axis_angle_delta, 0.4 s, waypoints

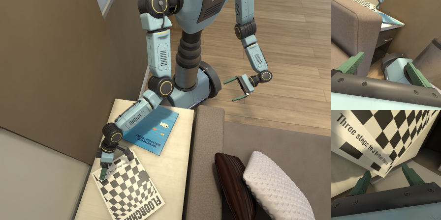R 308 -757 632, 32 -64 -70, 78 -24 58, 80. L 325 68 576, -30 -91 -29, -95 28 11, 110. Camera 585 -574 1505, -37 24 -90, 58 82 -2

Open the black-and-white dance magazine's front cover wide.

right position: 0.3 1.8 3.7; rotation: -0.17 -0.61 0.78 19.5; gripper: 8.0
left position: 0.0 -0.1 0.0
